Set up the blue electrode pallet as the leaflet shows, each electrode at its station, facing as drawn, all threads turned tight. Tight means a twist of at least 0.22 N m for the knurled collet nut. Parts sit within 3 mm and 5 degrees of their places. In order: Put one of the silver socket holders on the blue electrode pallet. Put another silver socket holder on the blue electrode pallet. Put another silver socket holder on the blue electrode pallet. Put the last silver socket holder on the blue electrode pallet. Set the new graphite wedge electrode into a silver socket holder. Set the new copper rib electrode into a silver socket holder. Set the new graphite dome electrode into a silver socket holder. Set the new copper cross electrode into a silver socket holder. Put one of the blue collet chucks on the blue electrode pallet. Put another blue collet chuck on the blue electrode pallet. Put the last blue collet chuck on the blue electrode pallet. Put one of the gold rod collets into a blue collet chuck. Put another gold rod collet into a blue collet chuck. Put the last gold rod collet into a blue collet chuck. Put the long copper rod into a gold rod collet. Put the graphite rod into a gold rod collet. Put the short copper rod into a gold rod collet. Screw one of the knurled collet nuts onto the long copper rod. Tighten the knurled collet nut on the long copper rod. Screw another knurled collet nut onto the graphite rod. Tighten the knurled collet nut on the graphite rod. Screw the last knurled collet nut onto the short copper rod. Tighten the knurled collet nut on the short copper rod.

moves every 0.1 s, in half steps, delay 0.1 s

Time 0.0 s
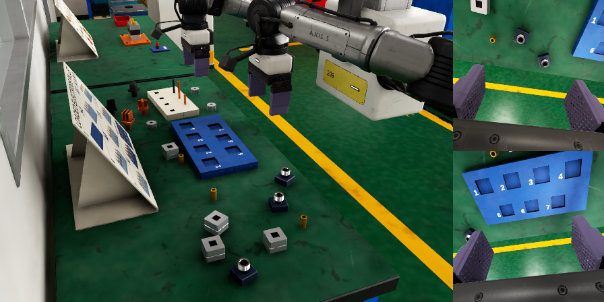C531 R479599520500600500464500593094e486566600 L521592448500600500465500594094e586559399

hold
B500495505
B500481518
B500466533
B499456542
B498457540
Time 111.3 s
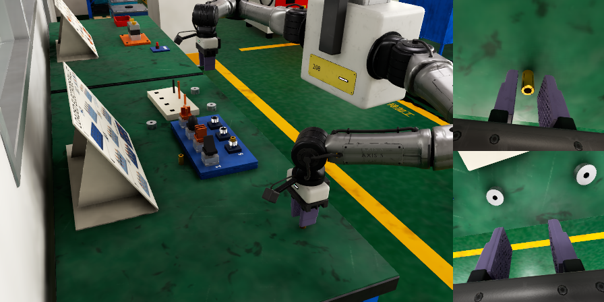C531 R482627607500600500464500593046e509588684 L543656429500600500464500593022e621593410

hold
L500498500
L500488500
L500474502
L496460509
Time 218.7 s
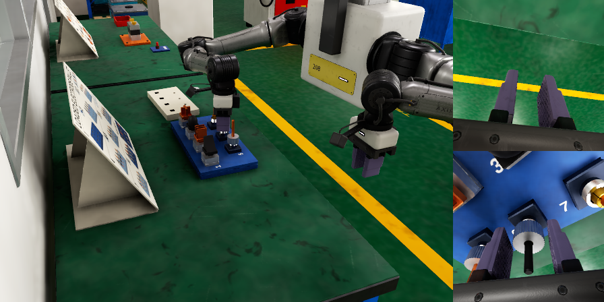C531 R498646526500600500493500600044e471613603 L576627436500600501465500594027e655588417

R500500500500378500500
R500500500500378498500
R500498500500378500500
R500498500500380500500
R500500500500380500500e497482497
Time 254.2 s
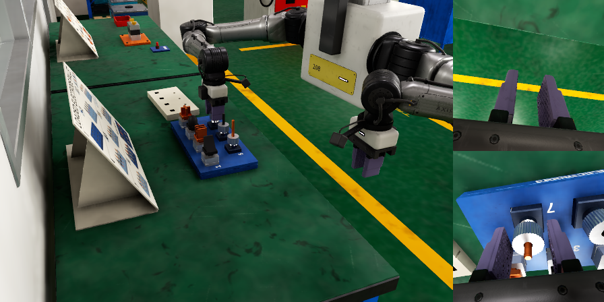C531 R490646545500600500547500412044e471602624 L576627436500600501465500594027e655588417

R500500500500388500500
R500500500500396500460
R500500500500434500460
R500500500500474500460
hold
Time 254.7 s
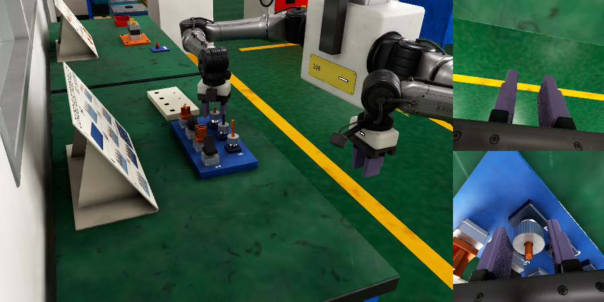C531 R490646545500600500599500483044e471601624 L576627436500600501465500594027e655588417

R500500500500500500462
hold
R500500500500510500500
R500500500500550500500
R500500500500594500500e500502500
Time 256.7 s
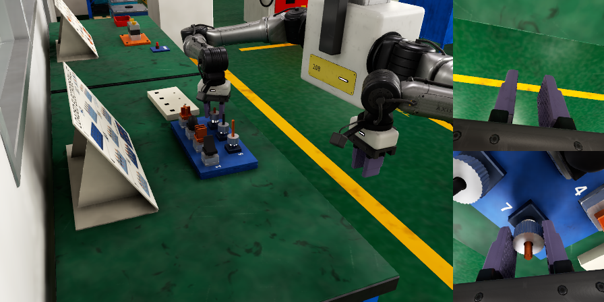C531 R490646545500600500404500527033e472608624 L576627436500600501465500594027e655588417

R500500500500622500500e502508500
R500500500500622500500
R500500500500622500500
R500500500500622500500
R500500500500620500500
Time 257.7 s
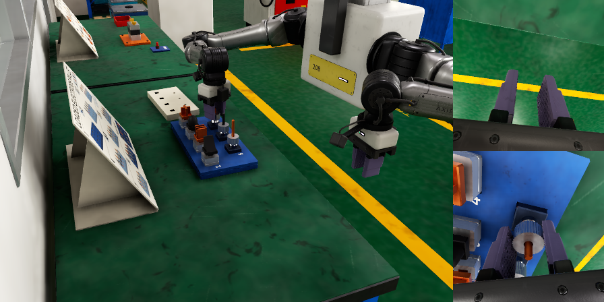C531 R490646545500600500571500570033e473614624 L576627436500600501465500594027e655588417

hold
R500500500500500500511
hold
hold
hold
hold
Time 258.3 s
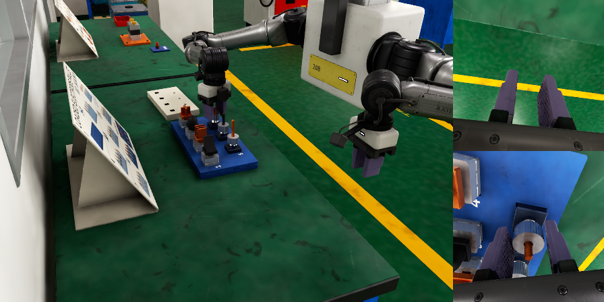C531 R490646545500600500573501569043e473614624 L575627436500600501465500594027e655588417

hold
R500500500500492500500
R500500500500454500500
R500500500500412500500
R498500500500392500500
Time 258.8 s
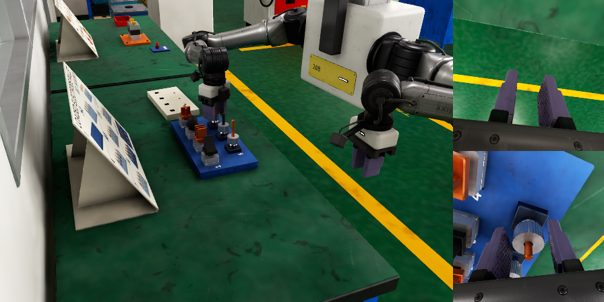C531 R490646545500600500555501583044e473613624 L576627436500600501465500594027e655588417

R500500500500388500500
R500500500500388500500e496482501
R500500500500388500500
R500498500500386500500
R500500500500386500500
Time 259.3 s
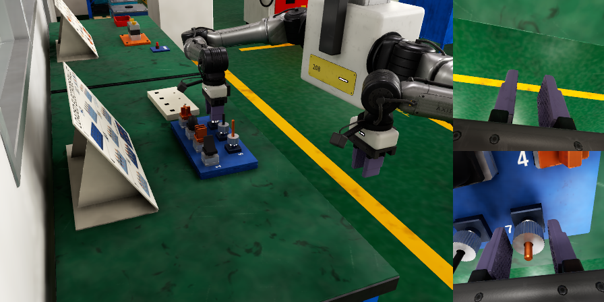C531 R490646545500600500457500590044e472610624 L575627436500600501465500594027e655588417

R500500500500388500500
R500500500500388500500
R500500500500388500500
R500500500500388500500e498484498
R500500500500388500500
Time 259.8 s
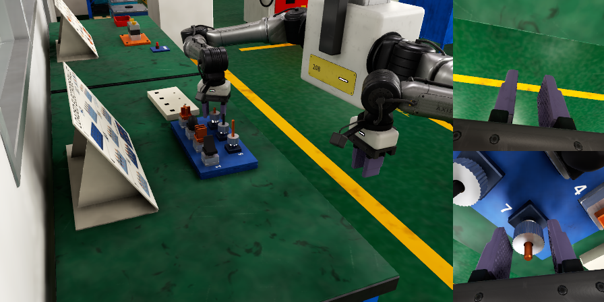C531 R490646545501600500400501509044e472608624 L575627436500600501465500594027e655588417

R500500500500388500500
R500500500500388500500
R500500500500388500500
R500500500500386500500
R500500500500386500500
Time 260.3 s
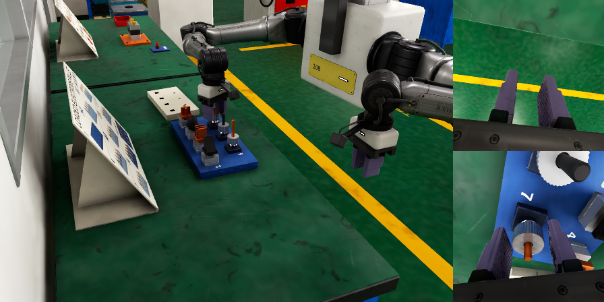C531 R490646545501600500442501419044e471605624 L576627436500600501465500594027e655588417

R500498500500388500500e497486503
R500500500498388500500
R500500500498386500500
R500500500500388500500
R500500500500388500500
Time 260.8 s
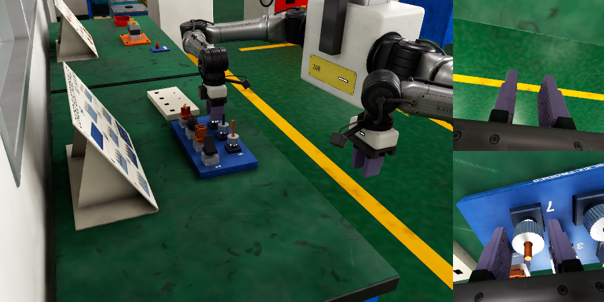C531 R490646545500600500541500409044e471603624 L576627436500600501465500594027e655588417

R500500500500388500500
R500500502500388500500e498486502
R500500500500394500460
R498498500500432500460
R500500500500476500460
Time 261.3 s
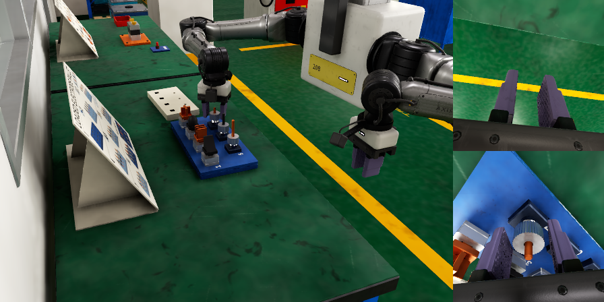C531 R490646545500600500599500483044e471600624 L575627436500600501465500594027e655588417

R500500500500496500460
R500500500500500500466
hold
R500500500500510500500
R500500500500550500500
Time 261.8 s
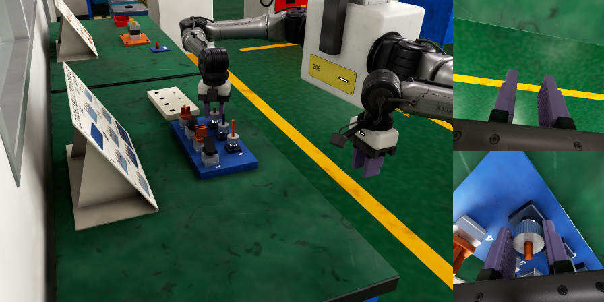C531 R490646545500600500599500487033e471600624 L576627436500600501465500594027e655588417

R500500500500594500500
R500500500500618500500
R500500500500622500500
R500500500500622500500e500502500
R500500500500620500500
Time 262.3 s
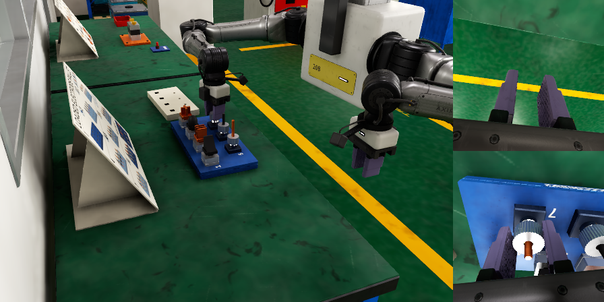C531 R490646545500600500551500414033e471602624 L576627436500600501465500594027e655588417

R500500500500622500500
R500500500500622500500
R500500500500622500500
R500500500500622500500
R500500500500622500500
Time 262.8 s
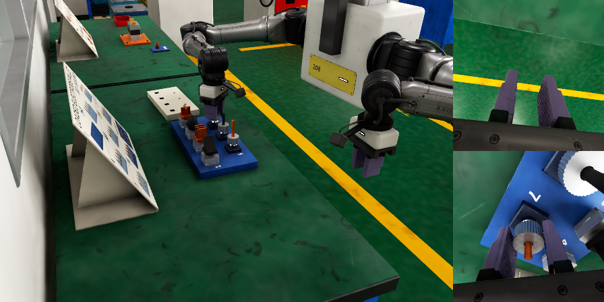C531 R490646545500600500445500417033e471604624 L576627436500600501465500594027e655588417

R500500500500622500500e502504498
R500500500500622500500
R500500500500622500500
R500500500500622500500
R500500500500620500500
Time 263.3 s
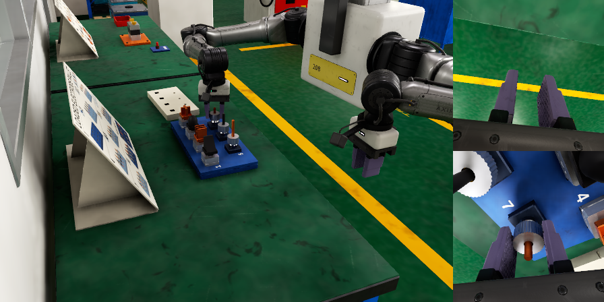C531 R490646545500600500401500513033e472607624 L576627436500600501465500594027e655588417

R500500500500622500500e502508500
R500500500500622500500
R500500500500622500500
R500500500500622500500
R500500500500622500500e502508498
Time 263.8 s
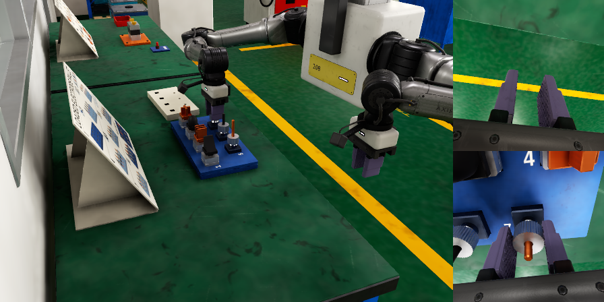C531 R490646545500600499469500595033e472610624 L576627436500600501465500594027e655588417

R500500500500620500500
R500500500500622500500
R500500500500614500500
R500500500500572500500
R500500500500528500500
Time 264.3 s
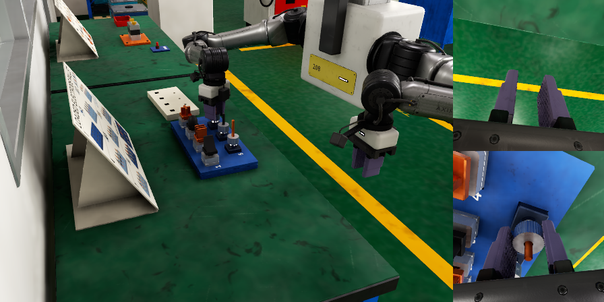C531 R490646545500600500567501574033e473614624 L576627436500600501465500594027e655588417

hold
hold
R500500500500498500511
hold
hold
hold
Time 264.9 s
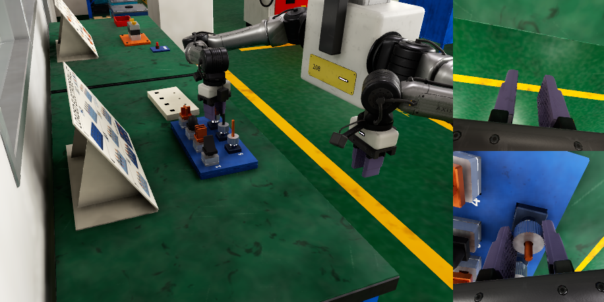C531 R490646545499600500571501571033e473614624 L575627436500600501465500594027e655588417

hold
hold
R500500500500492500500
R500500500500452500500
R500500500500406500500e497484503
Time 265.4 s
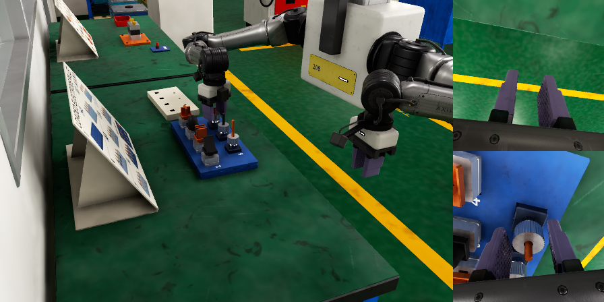C531 R490646545499600500569501572044e473614624 L576627436500600501465500594027e655588417

R500500500500384500500
R498500500500380500500
R500500500500380498500
R500500500500378500500
R500500500500378500500
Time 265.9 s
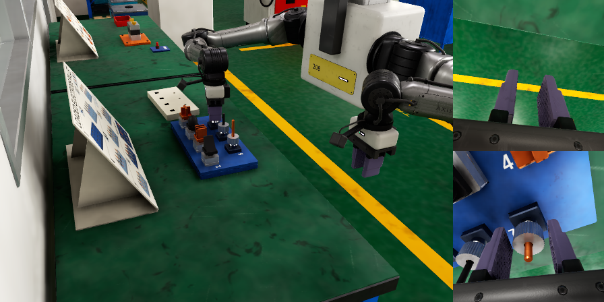C531 R490646545500600499477501597044e473611624 L575627436500600501465500594027e655588417

R500500500500378500500e496484501
R500500500500380500500
R500500500500380500500
R500500500500380500500
R500500500500378500500
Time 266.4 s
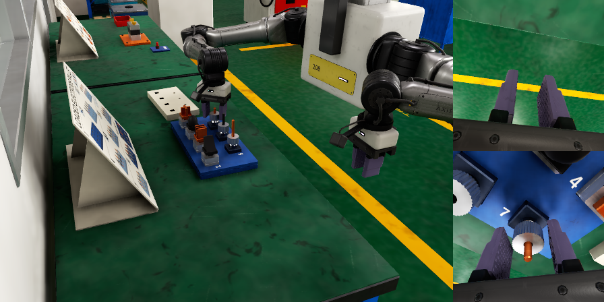C531 R490647545501600500403501523044e472608624 L575627436500600501465500594027e655588417

R500498500500378500500
R500498500500380500500e497484497
R500500500500380500500
R500500500500378500500
R500500500498378500500
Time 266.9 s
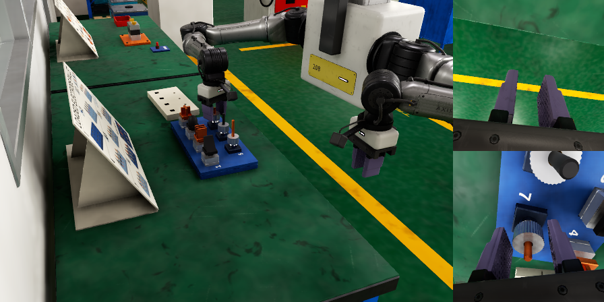C531 R490646545501600501437501423044e471605624 L575627436500600501465500594027e655588417

R500500500498380500500
R500500500500380500500
R500500500500378500500e498484498
R500500500500378500500
R500500502500380500500
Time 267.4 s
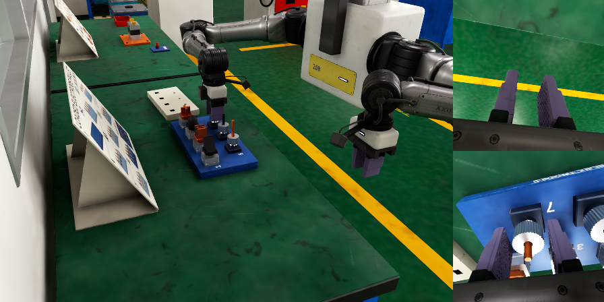C531 R490646545500600500542500409044e471602624 L576627436500600501465500594027e655588417

R500500500500380500500
R500500500500388500460
R500500500500428500460
R500500500500472500460
hold
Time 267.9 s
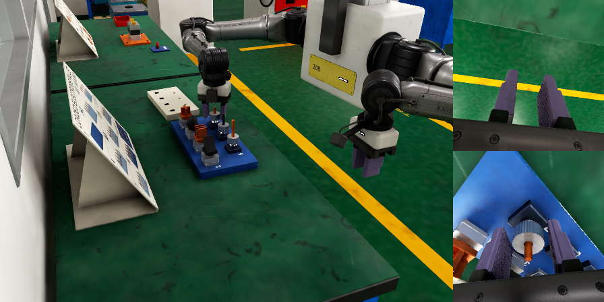C531 R490646545500600500599500483044e471601624 L575627436500600501465500594027e655588417

R500500500500500500463
hold
R500500500500510500500
R500500500500550500500
R500500500500594500500e500502500
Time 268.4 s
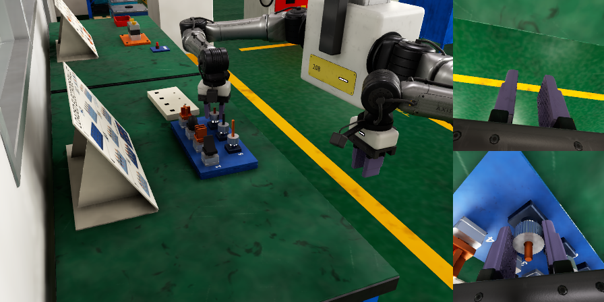C531 R490646545500600500599500483033e471601624 L575627436500600501465500594027e655588417

R500500500500618500500
R500500500500622500500
R500500500500622500500
R500500500500620500500
R500500500500620500500e500502502
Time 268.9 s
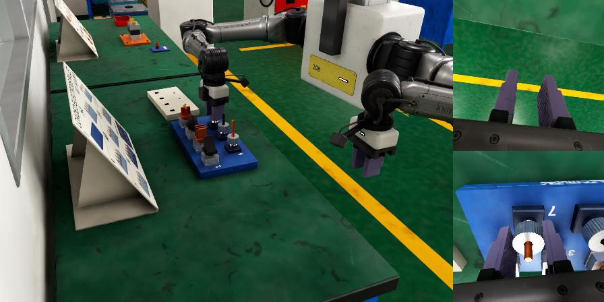C531 R490647545500600500539500408033e471603624 L576627436500600501465500594027e655588417

R500500500500622500500
R500500500500624500500
R500500500500622500500
R500500500500620500500
R500500500500622500500
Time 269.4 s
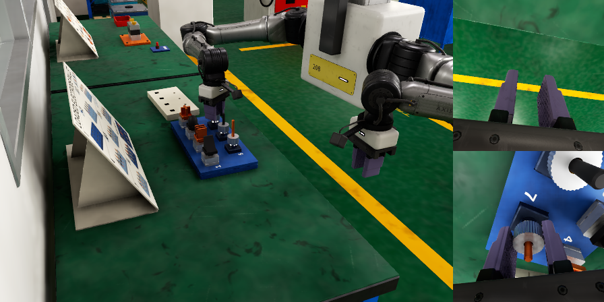C531 R490647545500600500434500425033e471605624 L576627436500600501465500594027e655588417

R500500500500622500500
R500500500500622500500e502506498
R500500500500622500500
R500500500500622500500
R500500500500622500500
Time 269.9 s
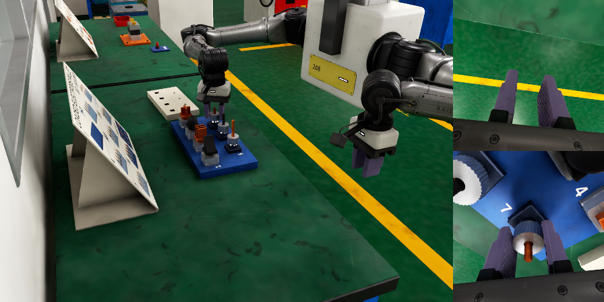C531 R490647545500600500404500527033e472608624 L576627436500600501465500594027e655588417

R500500500500622500500
R500500500500622500500e502506498
R500500500500620500500
R500500500500620498500
R500500500500622500500
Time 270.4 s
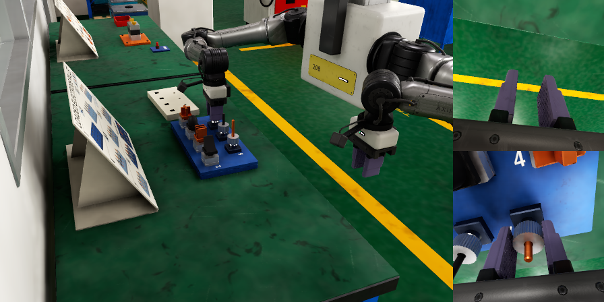C531 R490647545500600500481500598033e473611624 L575627436500600501465500594027e655588417

R500500500500622500500
R500500500500614500500
R500500500500572500500e500502500
R500500500500526500500
hold
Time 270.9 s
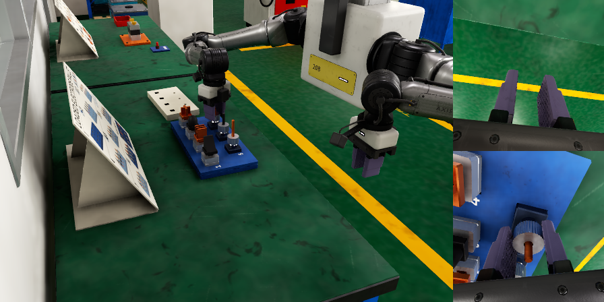C531 R490647545500600500571500571033e473614624 L576627436500600501465500594027e655588417

hold
R500500500500500500511
hold
hold
hold
R500500500500494500500
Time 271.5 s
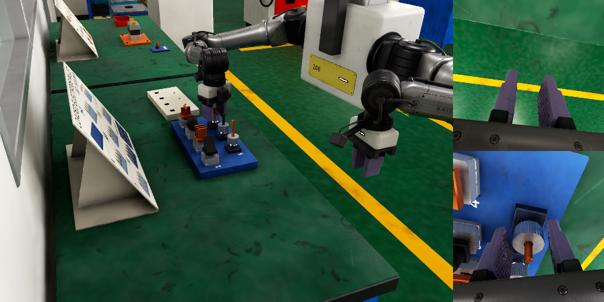C531 R490647545500600500572500569044e473614624 L576627436500600501465500594027e655588417

R500500500500454500500
R500500500500412500500
R500500500500392500500
R500500500500388500500
R500500500500388500500
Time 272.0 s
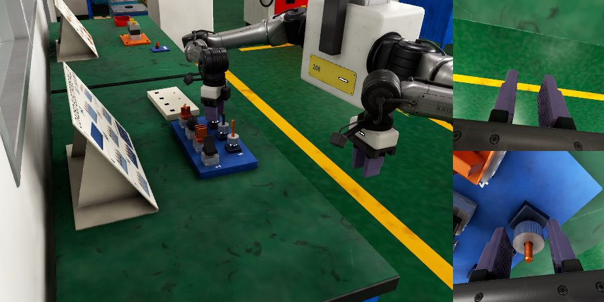C531 R490647545500600500527500596044e473612624 L575627436500600501465500594027e655588417

R500500500500386500500
R500500500500386500500e496482501
R500500500500388500500
R498498500500388500500
R500498500500388500500
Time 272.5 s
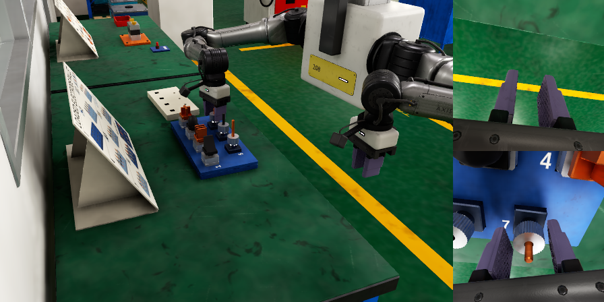C531 R490647545500600499431501572044e472609624 L576627436500600501465500594027e655588417

R500500500500388500500
R500502500500388500500
R500500500500388500500
R500500500500386500500e498484498
R500500500500386500500
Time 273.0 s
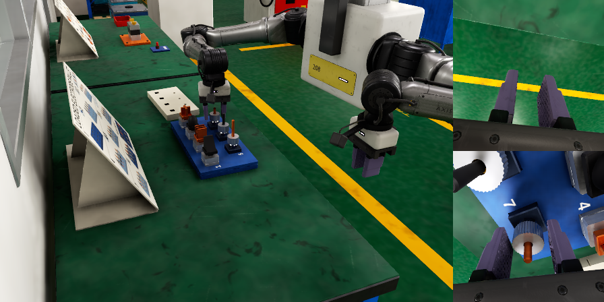C531 R490647545501600500403501478044e472607624 L576627436500600501465500594027e655588417

R500500500500388500500
R500500500500388500500
R500498500500388500500
R500500500500388500500
R500500500500386500500
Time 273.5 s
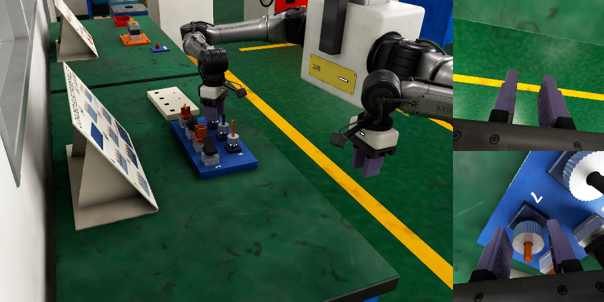C531 R490647545501600501470501405044e471604624 L576627436500600501465500594027e655588417

R500500500498386500500e498488502
R500500500498388500500
R500500500500388500500
R500500500500388500500
R500500500500388500500
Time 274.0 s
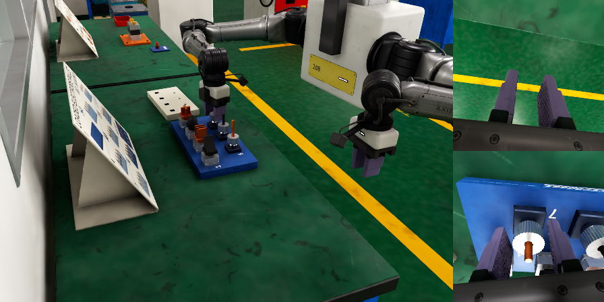C531 R490647545500600500567500426044e471602624 L576627436500600501465500594027e655588417

R500500500500394500460e498486500
R500500500500432500460
R498498500500476500460
hold
R500500500500500500460
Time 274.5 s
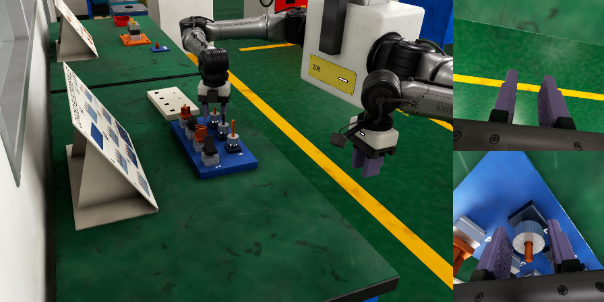C531 R490647545500600500599500488041e471600624 L575627436500600501465500594027e655588417

hold
R500500500500508500500
R500500500500548500500
R500500500500592500500
R500500500500614500500
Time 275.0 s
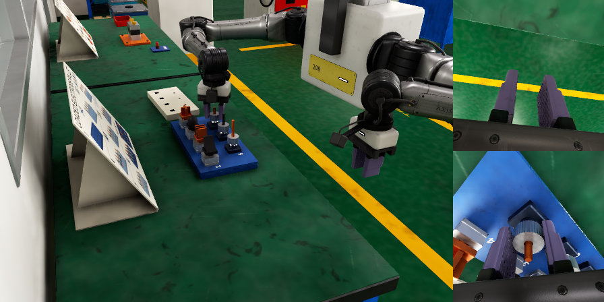C531 R490647545500600500597500474033e471600624 L575627436500600501465500594027e655588417

R500500500500618500500
R500500500500618500500
R500500500500618500500e500504502
R500500500500618500500
R500500500500618500500
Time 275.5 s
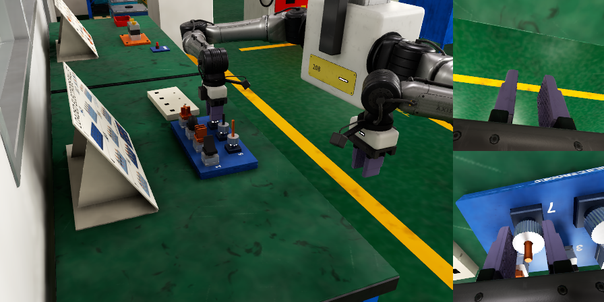C531 R490647545500600500524500403033e471603624 L576627436500600501465500594027e655588417

R500500500500618500500
R500500500500618500500
R500500500500618500500
R500500500500616500500e502506498
R500500500500618500500
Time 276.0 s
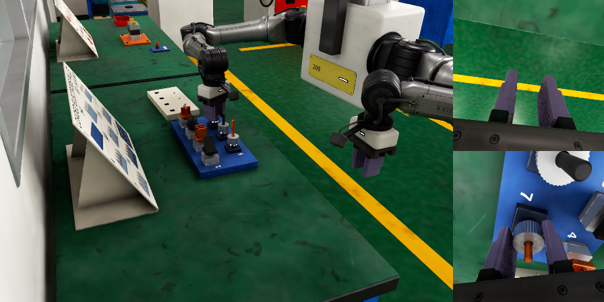C531 R490647545500600500425500434033e472606624 L576627436500600501465500594027e655588417

R500500500500618500500
R500500500500618500500
R500500500500618500500e502506498
R500500500500618500500
R500500500500618498500
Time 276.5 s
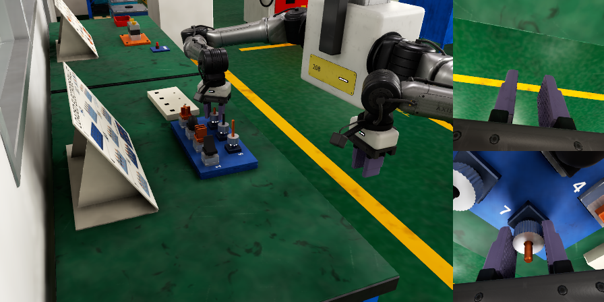C531 R490647545500600500406500535033e472608624 L576627436500600501465500594027e655588417

R500500500500618500500
R500500500500618500500
R500500500500618500500e502508500
R500500500500614500500
R500500500500592500500
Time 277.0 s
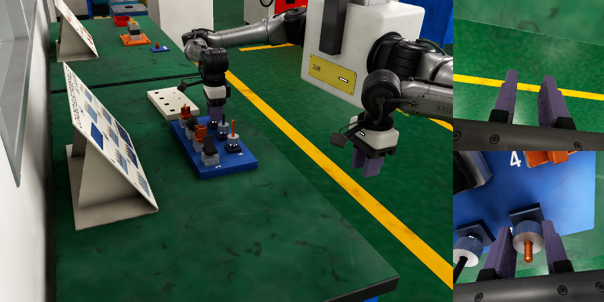C531 R490647545500600500487500599033e473611624 L576627436500600501465500594027e655588417

R500500500500568500500
R500500500500558500500
R500500500500556500500
R500500500500556500500
R498500500500554500500
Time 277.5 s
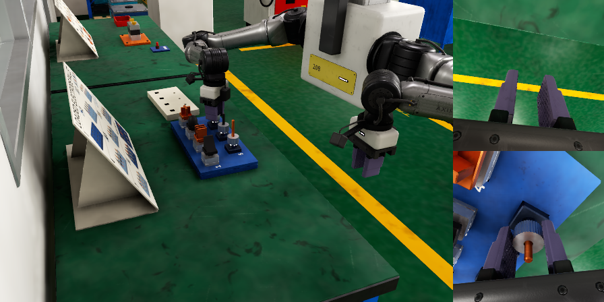C531 R491647545500600500550500587033e473613624 L576627436500600501465500594027e655588417

R498502500500536500500
hold
hold
R500502500500516500500
R500500500500528500500e498498502
